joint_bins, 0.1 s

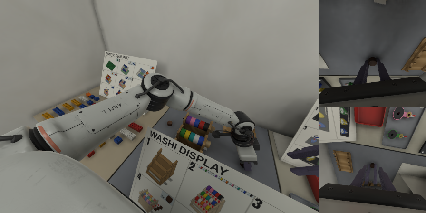R joints 114 58 -116 96 -66 68 121, 503 -264 149, 11 31 -95, -99 2 -11, 46. L joints 91 -7 -116 62 -69 40 166, 516 -181 19, 12 -45 -88, 97 25 0, 31. Torso joints 385. Base. Camera 144 44 514, 67 39 -63, 51 -86 0

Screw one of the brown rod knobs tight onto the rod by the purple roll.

127 132 130 135 122 121 118 91 134 131 130 135 128 129 127 45 128 128 128 128
